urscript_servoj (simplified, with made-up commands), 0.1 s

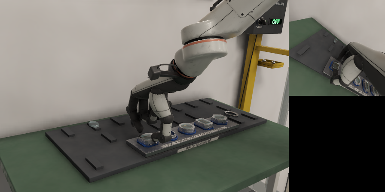R joints -58 22 115 -69 28 84, 430 471 41, 0 0 -100, 93 36 0, 25, tips 24 34 155, 24 98 156, 9 62 105, -14 57 94, -30 55 85. Torso joints 523. Base. Camera -233 690 370, 91 -28 -30, -28 -96 5
servoj([-1.0077, 0.3791, 2.0151, -1.2070, 0.4808, 1.4612])
rq_move(208)
set_thumb([0.024, 0.034, 0.155])
set_index([0.024, 0.098, 0.156])
set_middle([0.009, 0.062, 0.105])
set_ring([-0.014, 0.057, 0.094])
set_little([-0.030, 0.055, 0.085])
set_torso([0.523])
set_base([0.000, 0.000, 0.0000])

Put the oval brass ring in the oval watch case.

servoj([-1.0024, 0.3724, 2.0106, -1.1852, 0.4829, 1.4319])
rq_move(222)
set_thumb([0.025, 0.040, 0.155])
set_index([0.025, 0.093, 0.156])
set_ring([-0.014, 0.057, 0.093])
set_little([-0.030, 0.055, 0.084])
